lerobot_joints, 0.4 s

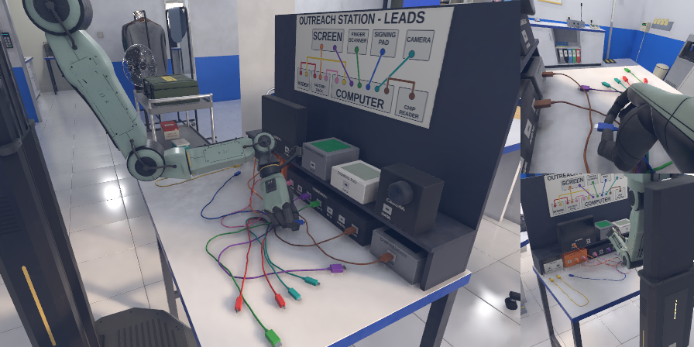R joints 9 13 85 -45 -92 122, 575 -244 31, 37 -26 -89, -58 -82 0, 0, tips 21 42 128, 26 66 132, 8 54 75, -13 52 68. Torso joints 691. Camera 172 -937 566, 35 84 -42, 92 -39 -1
{"j1.pos": 8.9, "j2.pos": 13.1, "j3.pos": 84.6, "j4.pos": -44.6, "j5.pos": -92.1, "j6.pos": 121.7, "grip.pos": 0, "thumb_x.pos": 21.5, "thumb_y.pos": 42.0, "thumb_z.pos": 128.1, "index_x.pos": 25.7, "index_y.pos": 66.2, "index_z.pos": 131.7, "middle_x.pos": 8.2, "middle_y.pos": 53.9, "middle_z.pos": 75.5, "ring_x.pos": -13.4, "ring_y.pos": 51.8, "ring_z.pos": 67.6, "t1.pos": 691.4}

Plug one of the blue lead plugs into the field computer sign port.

{"j1.pos": 11.9, "j2.pos": 17.0, "j3.pos": 78.8, "j4.pos": -44.9, "j5.pos": -98.5, "j6.pos": 130.3, "grip.pos": 0, "thumb_x.pos": 23.4, "thumb_y.pos": 52.4, "thumb_z.pos": 123.6, "index_x.pos": 26.7, "index_y.pos": 55.4, "index_z.pos": 124.8, "middle_x.pos": 8.2, "middle_y.pos": 54.0, "middle_z.pos": 75.4, "ring_x.pos": -13.4, "ring_y.pos": 51.8, "ring_z.pos": 67.6, "t1.pos": 691.4}
